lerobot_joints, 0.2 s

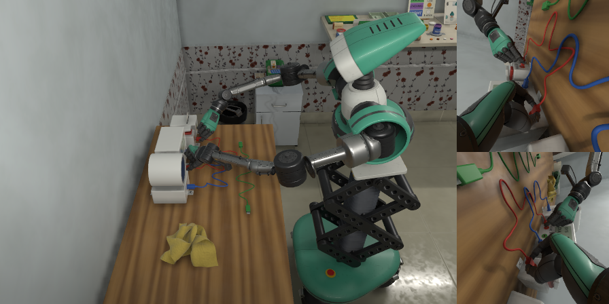R joints 72 47 -69 75 102 -40 -93, 676 -206 42, 62 -1 -78, 3 100 0, 3, tips 16 35 124, 16 60 125, 7 45 63, -10 43 56, -22 42 51. L joints 88 18 -93 55 112 -29 -86, 710 -6 42, 61 -6 -79, 5 100 -3, 3, tips 15 -35 123, 17 -60 125, 6 -45 63, -10 -43 56, -22 -41 51. Torso joints 204. Base. Camera 492 1190 1074, 3 -78 -62, -100 -2 -4
{"right_j1.pos": 71.5, "right_j2.pos": 47.4, "right_j3.pos": -68.9, "right_j4.pos": 74.6, "right_j5.pos": 102.3, "right_j6.pos": -39.7, "right_j7.pos": -92.8, "right_grip.pos": 3, "right_thumb_x.pos": 15.8, "right_thumb_y.pos": 34.8, "right_thumb_z.pos": 123.7, "right_index_x.pos": 15.6, "right_index_y.pos": 60.1, "right_index_z.pos": 124.8, "right_middle_x.pos": 6.9, "right_middle_y.pos": 44.5, "right_middle_z.pos": 62.8, "right_ring_x.pos": -10.4, "right_ring_y.pos": 42.6, "right_ring_z.pos": 55.9, "right_little_x.pos": -21.8, "right_little_y.pos": 41.6, "right_little_z.pos": 50.9, "left_j1.pos": 87.7, "left_j2.pos": 17.7, "left_j3.pos": -93.4, "left_j4.pos": 54.6, "left_j5.pos": 112.3, "left_j6.pos": -29.5, "left_j7.pos": -86.0, "left_grip.pos": 3, "left_thumb_x.pos": 15.2, "left_thumb_y.pos": -34.8, "left_thumb_z.pos": 123.4, "left_index_x.pos": 16.7, "left_index_y.pos": -60.0, "left_index_z.pos": 124.5, "left_middle_x.pos": 6.4, "left_middle_y.pos": -45.2, "left_middle_z.pos": 63.1, "left_ring_x.pos": -10.2, "left_ring_y.pos": -43.0, "left_ring_z.pos": 56.2, "left_little_x.pos": -21.6, "left_little_y.pos": -41.4, "left_little_z.pos": 51.3, "t1.pos": 203.6, "forward.pos": 0.0, "left.pos": 0.0, "turn_left.pos": 0.0}

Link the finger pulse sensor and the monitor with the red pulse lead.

{"right_j1.pos": 71.8, "right_j2.pos": 45.2, "right_j3.pos": -68.1, "right_j4.pos": 70.5, "right_j5.pos": 103.3, "right_j6.pos": -40.7, "right_j7.pos": -95.3, "right_grip.pos": 0, "right_thumb_x.pos": 19.1, "right_thumb_y.pos": 65.1, "right_thumb_z.pos": 109.8, "right_index_x.pos": 21.9, "right_index_y.pos": 29.5, "right_index_z.pos": 110.0, "right_middle_x.pos": 6.9, "right_middle_y.pos": 44.4, "right_middle_z.pos": 63.3, "right_ring_x.pos": -10.6, "right_ring_y.pos": 42.9, "right_ring_z.pos": 55.8, "right_little_x.pos": -21.0, "right_little_y.pos": 40.7, "right_little_z.pos": 51.5, "left_j1.pos": 86.4, "left_j2.pos": 14.9, "left_j3.pos": -90.7, "left_j4.pos": 48.5, "left_j5.pos": 114.1, "left_j6.pos": -31.7, "left_j7.pos": -90.8, "left_grip.pos": 0, "left_thumb_x.pos": 18.1, "left_thumb_y.pos": -64.1, "left_thumb_z.pos": 109.6, "left_index_x.pos": 21.3, "left_index_y.pos": -30.3, "left_index_z.pos": 109.7, "left_middle_x.pos": 6.4, "left_middle_y.pos": -45.3, "left_middle_z.pos": 63.2, "left_ring_x.pos": -10.3, "left_ring_y.pos": -43.1, "left_ring_z.pos": 55.9, "left_little_x.pos": -21.5, "left_little_y.pos": -41.4, "left_little_z.pos": 51.1, "t1.pos": 203.6, "forward.pos": 0.0, "left.pos": -0.1, "turn_left.pos": 0.0}
